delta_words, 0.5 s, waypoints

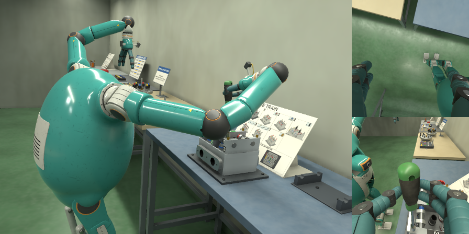R 229 176 1176, -49 43 76, 84 -1 55, 25, tips 0 -22 145, 12 21 146, -12 20 145. L -273 145 1736, 0 100 0, 56 0 -83, 126, tips 0 75 145, 12 -74 147, -12 -74 147. Base. Camera 1400, 2 24 97, 100 -7 0

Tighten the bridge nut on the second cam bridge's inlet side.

R right 4 near 5 tipaway 0 close 15t500527488i500479492m500478490 L right 0 B500500500
